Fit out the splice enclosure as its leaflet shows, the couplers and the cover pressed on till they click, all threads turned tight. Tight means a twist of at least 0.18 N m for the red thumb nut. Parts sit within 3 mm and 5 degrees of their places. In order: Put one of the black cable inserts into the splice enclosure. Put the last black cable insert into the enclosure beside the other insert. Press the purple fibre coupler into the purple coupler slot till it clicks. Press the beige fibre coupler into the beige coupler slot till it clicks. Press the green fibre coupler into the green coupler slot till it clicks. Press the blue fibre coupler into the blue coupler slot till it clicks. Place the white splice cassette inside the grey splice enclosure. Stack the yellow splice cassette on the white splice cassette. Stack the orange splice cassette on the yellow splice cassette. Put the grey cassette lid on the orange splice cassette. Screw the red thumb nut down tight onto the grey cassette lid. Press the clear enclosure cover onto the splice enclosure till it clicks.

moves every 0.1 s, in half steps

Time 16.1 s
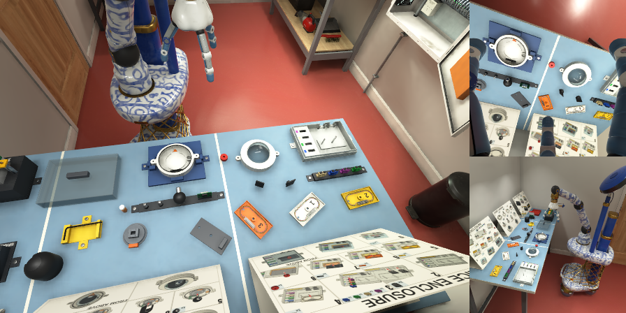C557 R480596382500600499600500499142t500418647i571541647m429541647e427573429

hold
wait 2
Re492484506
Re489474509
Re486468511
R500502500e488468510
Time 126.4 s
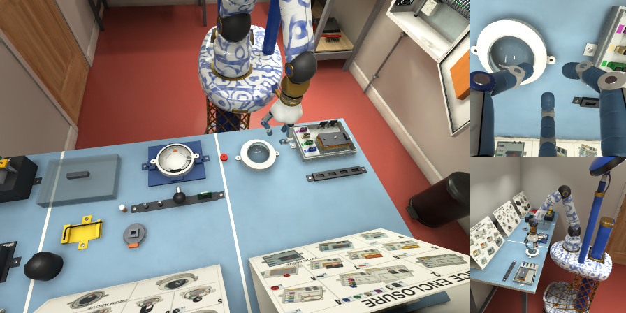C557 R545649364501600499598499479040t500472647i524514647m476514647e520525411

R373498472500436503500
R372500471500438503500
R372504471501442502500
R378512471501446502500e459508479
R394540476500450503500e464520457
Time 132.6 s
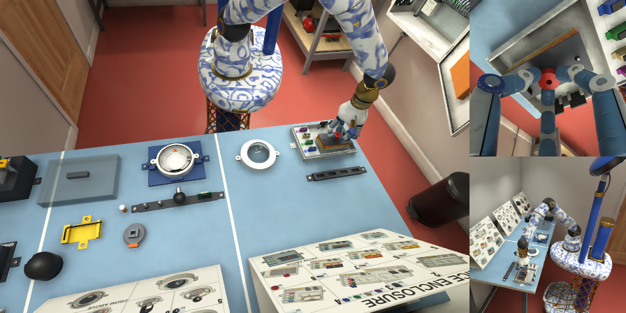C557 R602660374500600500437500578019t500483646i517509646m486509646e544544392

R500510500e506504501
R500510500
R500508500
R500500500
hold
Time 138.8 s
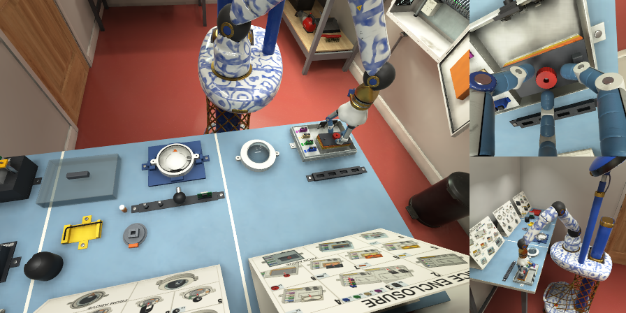C557 R603660374500600500582500443035t500474646i522513647m478512647e559542415

R500498500502376499500
R500498500500378500500
R500500500500376500500e482498476
R500500500502376499500
R500500500502376499500
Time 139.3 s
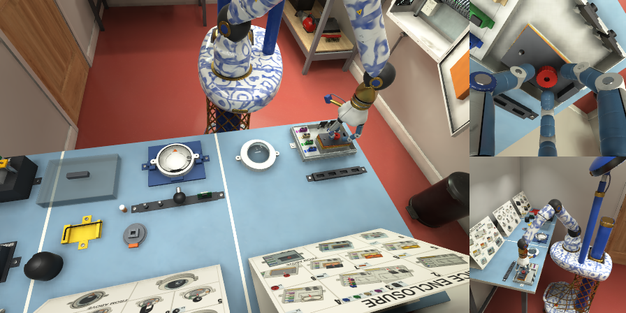C557 R603660374500600500587500549035t500474646i522513647m478512647e554541407

R500498500502378499500
R498498501499378498500
R498500501499376498500
R500500500500376500500e481506471
R500502500502376499500
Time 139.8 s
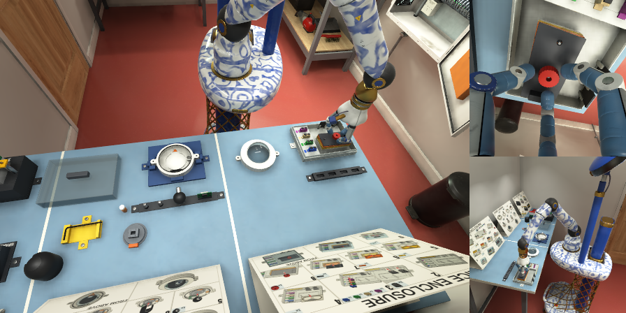C557 R603660374500600500494500600035t500474646i522513647m478512647e548542399

R500506500502378499500
R500506500500378500500
R500506500500380500500t500501501i498499500m502499500
R500504500502412499500t500504501i495497500m505497500e486510480
R500502500500452497500t500505500
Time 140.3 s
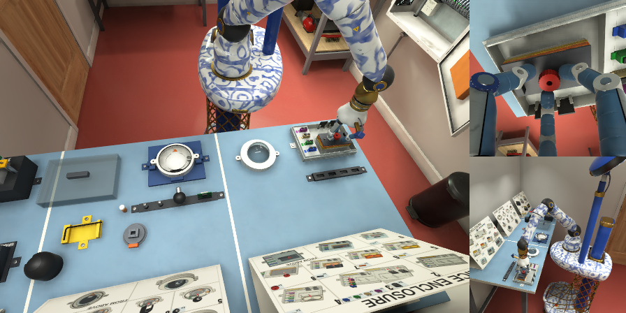C557 R603662374500600500415500553029t500477647i519511647m481511647e543546390

R500500500499482498500t500506500i495497500m505497500
R498498501500494500500t500506500i495497500m505497500
Rt500506500i499499500m505497500
R500500500t500506500i500500499m501500499
R500500500500504500500t500504498i492496497m507497497
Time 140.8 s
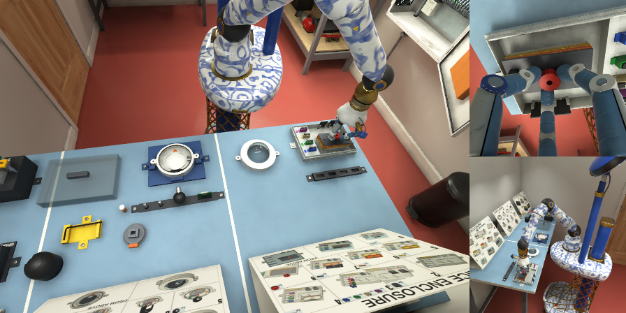C557 R603661374500600500413500549022t500483648i518511648m483509648e543546390

R500502500500540500500t500507496i487492494m511494494
R498500501500586500500i486492494m512493494
R498500501498612501500t500508496m512493494
R500500500500620503500t500509495i485494492m513492493
R501500502501620502500t500511495i484494492m514492493
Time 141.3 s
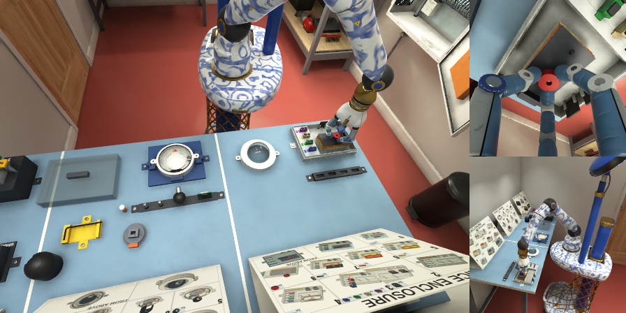C557 R602662374500600500477500597019t500483646i517508647m485508647e547544395

R501500502500620500500t500511495i483494492m515492492
R501500502498618501500m514492492
R501500502498618501500
R501500502500620500500e527494535
R501500502500620500500
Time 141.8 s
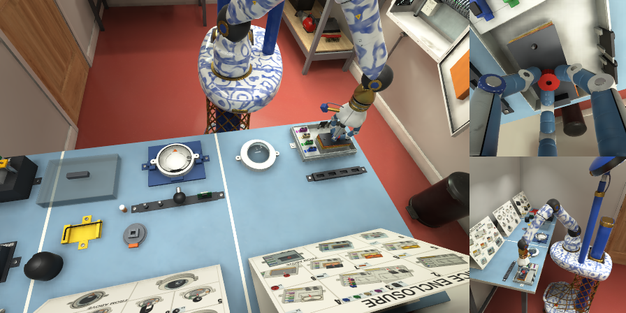C557 R602662374500600500568500574019t500483647i517508647m485508646e552542403

R501500502500620500500
R503500500500620500500
R503500500501618502500
R503500500501618502500
R503500500498620501500i483496492
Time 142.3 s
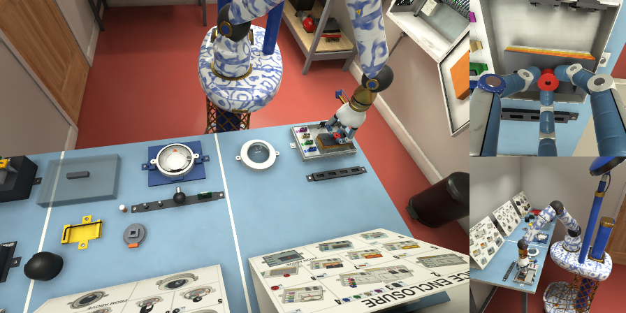C557 R602662374500600501597500476019t500482647i516508647m485507646e557542411

R503500500498620501500e525506536
R503500500500620500500
R503500497500620500500
R502500499498620501500
R502500499498620501500
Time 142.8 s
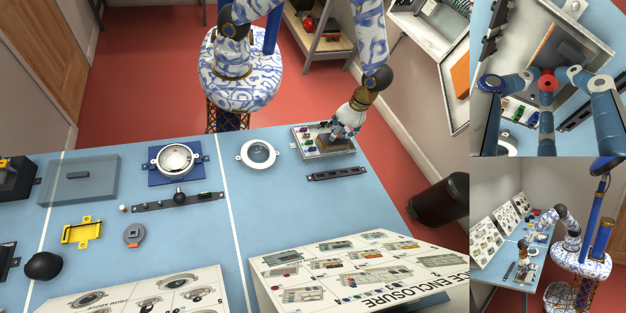C557 R602662374500600500513500401019t500482647i515509647m483507647e563544419

R502502499498620501500
R500500497500618500500t500512494i486494493e527516535
R500500497500618500500
R500502497498620501500
R500500497498620501500
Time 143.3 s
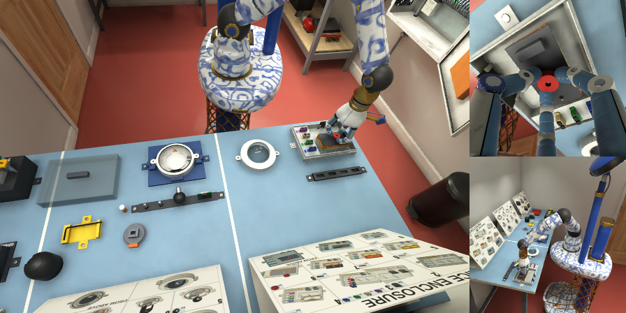C557 R603662374500600500419500442019t500483646i515509647m483508647e569548428

R499500498498620501500
R499502498498620501500
R499502498498620501500t500509496i488494495m514494494
R499500498500620500500t500504499i495498498m506497498e525528531
R499500498500616500500t500499500i500500499m499500500
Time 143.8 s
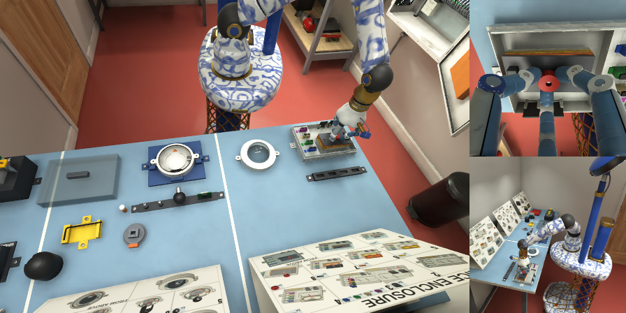C557 R603662374500600500410500545020t500483647i516510647m483508647e575553436

R499502498500580500500t500499500i501501500m499500500
R500502500500536500500t500498500m498500500
R500500500t500498500i501502500m498500500
Rt500495500i503503500m497502500
Rt500494500i506504499m496503499
